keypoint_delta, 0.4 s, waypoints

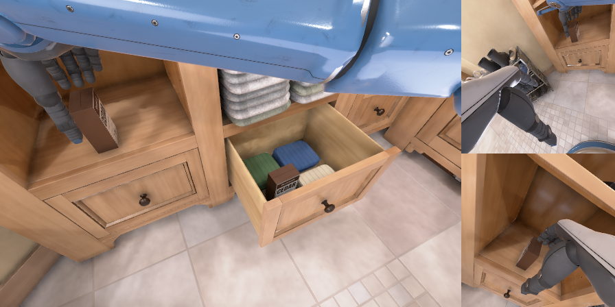R -313 239 340, -18 98 10, -40 -17 90, 126, tips 21 -7 177, 30 140 178, 6 140 178, -18 141 173, -40 141 149. L -40 143 -150, 0 100 0, 93 0 -37, 136, tips 21 15 175, 30 -148 177, 6 -149 178, -18 -150 173, -40 -147 146. Camera 709, -4 76 65, 100 5 0

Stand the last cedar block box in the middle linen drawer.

R492500500495500502501497504m500500500r500500500l500500500 L500500500501500500501500500
